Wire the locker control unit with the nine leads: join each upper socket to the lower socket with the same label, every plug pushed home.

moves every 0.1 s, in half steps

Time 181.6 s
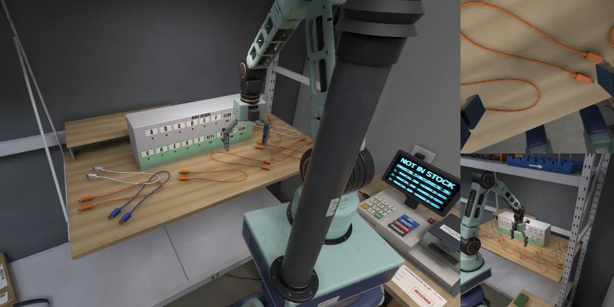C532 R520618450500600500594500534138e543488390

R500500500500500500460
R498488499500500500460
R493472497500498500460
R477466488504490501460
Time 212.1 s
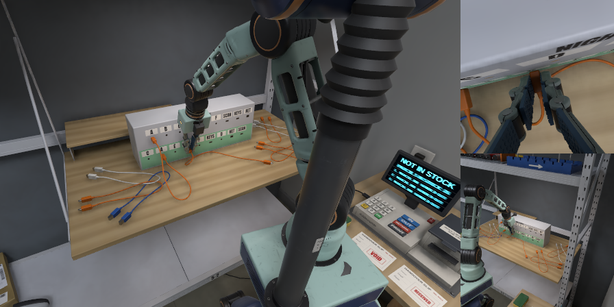C532 R467625457482594529585500553012e525510380

hold
R501502496498500499518
hold
hold
hold
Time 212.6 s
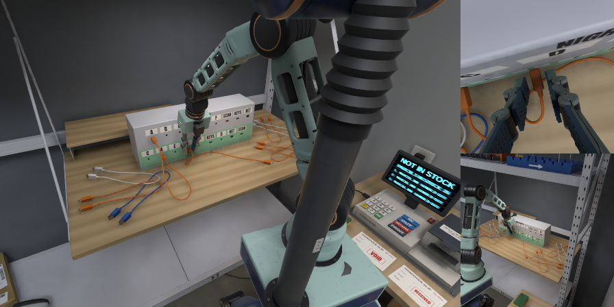C532 R467626457482594529585500553030e525510380

hold
hold
R507490494
R515476484498502499500
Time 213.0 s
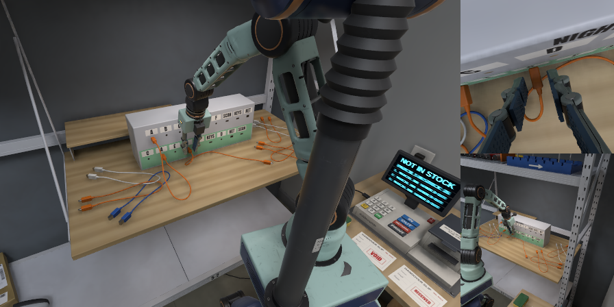C532 R468625456482594529585500553030e526510380

R527462476494512498500
R539456473491528494500
R547456474490544494500
R550462477490554492500
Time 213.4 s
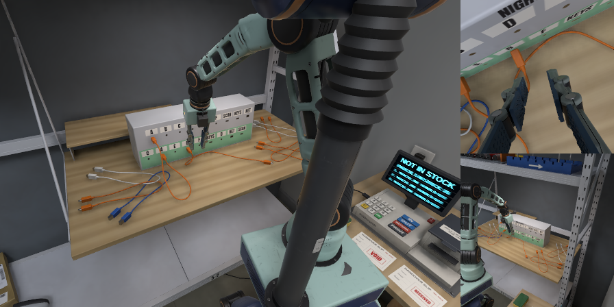C532 R475616451489596526593501536030e532506373

R551468480493560491500
R552472482496564490500
R554476483497562490500
R557478486499562491500e500498485
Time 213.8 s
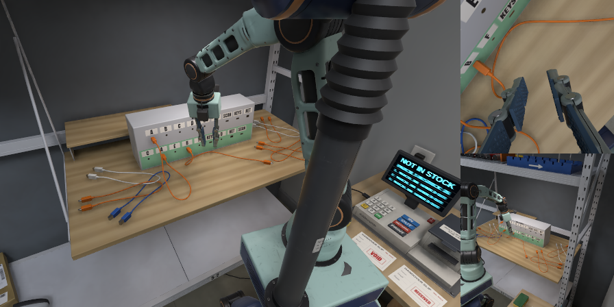C532 R488609446508597523599495486030e534505370

R560480490501562492500
R563486493503562493500
R565492498503562493500
R565498505505562493500
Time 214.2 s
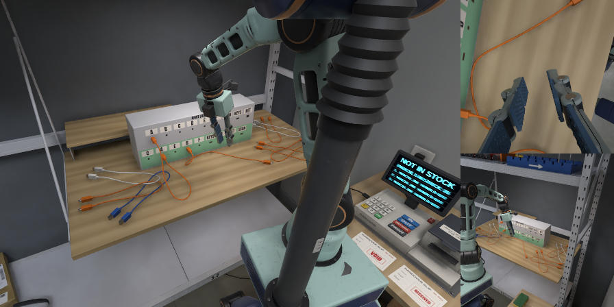C532 R502606444522596517581491443030e535505368

R563502508507562494500
R564508513507562494500
R561512516508560497500
R560516518508560497500
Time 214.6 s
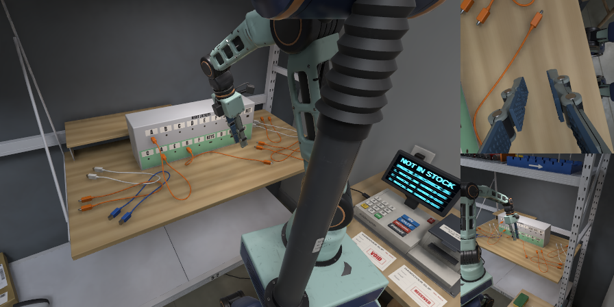C532 R516608447531594510547494412030e533505370

R561518520507562499500
R558520523507562499500
R555522524505562498500
R555524524504560500500
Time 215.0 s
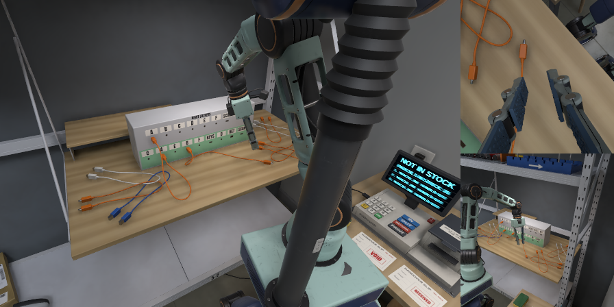C532 R528613452534594498501497400030e526509376

R558526523504556500500
R559530524504546500500
R552532521503532499500
R536530517502516501500
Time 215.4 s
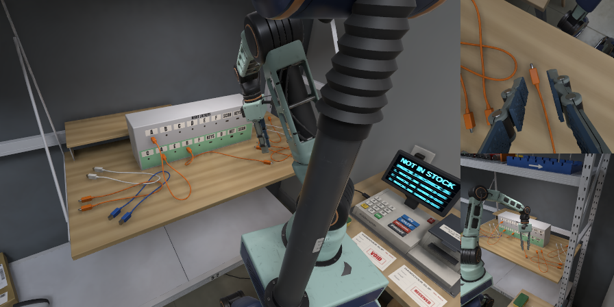C532 R540620456533594489471499404030e522513385

R522520509
R509510504
R500502500
R498500499501500498500
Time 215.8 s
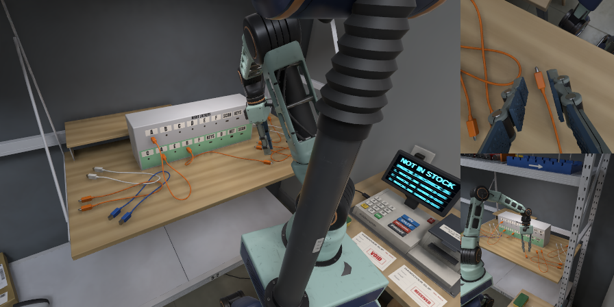C532 R542622457532594489470499405030e521514387

hold
hold
R498522499500496500500
R497542501500494500500
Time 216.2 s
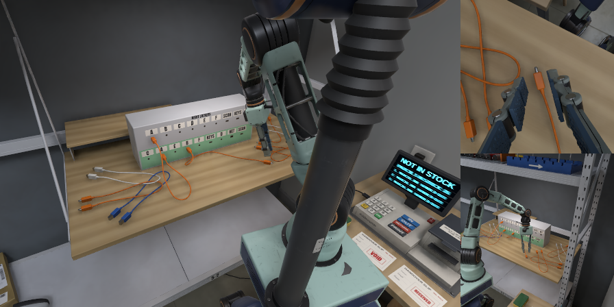C532 R542625457533594490472500404030e521515387

R497550501
R499546502
R500536500
R498524499
